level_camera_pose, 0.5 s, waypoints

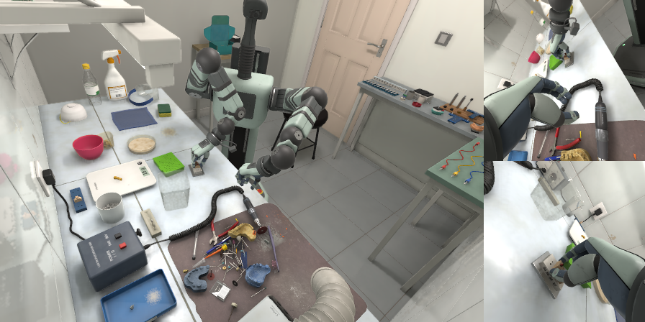R -109 697 814, -20 98 -4, -79 -19 -58, 7, tips 16 25 104, 13 53 105, 6 37 53, -8 36 47. L 89 614 637, 0 100 0, 87 1 -49, 24, tips 12 -21 105, 20 -58 105, 5 -58 105, -8 -34 55. Base. Camera 728, 7 62 78, 99 -11 0
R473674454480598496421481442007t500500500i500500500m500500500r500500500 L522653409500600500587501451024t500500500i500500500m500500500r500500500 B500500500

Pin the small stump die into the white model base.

R473674454484599495415484450006 L522653409500600500587500451024i500499500
